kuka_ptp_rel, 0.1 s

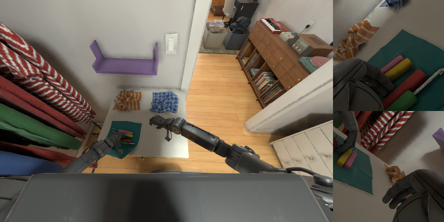R joints 23 20 -62 89 40 -26 -13, 434 88 887, 16 30 -94, 44 83 34, 30, tips 13 18 104, 18 61 105, 3 61 105, -11 61 103, -23 62 91. L joints -21 50 -23 110 5 -37 44, 349 296 837, 0 0 -100, -99 11 0, 39, tips 12 -13 105, 18 -65 105, 3 -65 105, -11 -65 102, -24 -67 92. Torso joints 888. Base. Head 0 57. Camera 130 18 1548, 54 -1 -84, 0 -100 1

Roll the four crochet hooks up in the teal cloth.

R: GRIP(30.5)
L: PTP_REL {A1 0.00, A2 0.12, A3 0.05, A4 0.25, A5 0.10, A6 -0.20, A7 0.03}
L: GRIP(39.6)
